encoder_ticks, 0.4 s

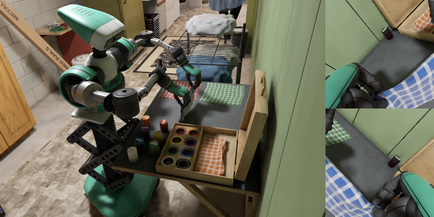R joints 104 25 -97 119 -130 80 -88, 457 48 132, 7 5 -100, 99 15 8, 0, tips 16 41 123, 21 56 125, 4 56 125, -13 51 122, -28 54 109. L joints 85 84 -79 128 67 -51 34, 479 243 132, 7 -6 -100, -95 31 -9, 0, tips 16 -41 123, 22 -56 125, 4 -55 125, -13 -51 122, -28 -52 109. Torso joints 218. Base. Camera 725 -1030 837, -28 79 -55, 96 28 -8
3229,2336,943,3398,565,2955,1041,0,16,41,123,21,56,125,4,56,125,-13,51,122,-28,54,109,3018,3002,1147,3504,2812,1470,2433,0,16,-41,123,22,-56,125,4,-55,125,-13,-51,122,-28,-52,109,218,0,0,2048

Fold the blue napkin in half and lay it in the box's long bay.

3263,2396,965,3431,574,2940,999,0,16,46,121,21,52,124,4,54,124,-13,51,122,-28,54,109,3042,2976,1181,3525,2783,1428,2508,0,16,-47,121,21,-50,123,5,-53,124,-13,-50,122,-28,-53,109,218,0,0,2048
